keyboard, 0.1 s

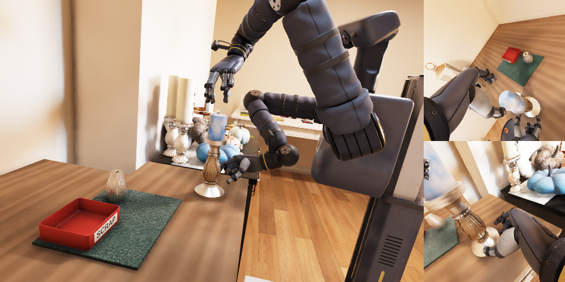R 79 337 818, -72 57 -39, -47 0 88, 41, tips 15 8 125, 15 85 125, 6 44 74, -10 40 66, -21 39 59. L 29 77 787, 2 100 -6, 56 3 83, 71, tips 15 -4 124, 23 -90 125, 6 -90 125, -10 -40 66, -22 -39 59. Camera 397, 3 26 97, 99 -11 0

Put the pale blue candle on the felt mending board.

L> d1 f3 w1 i1
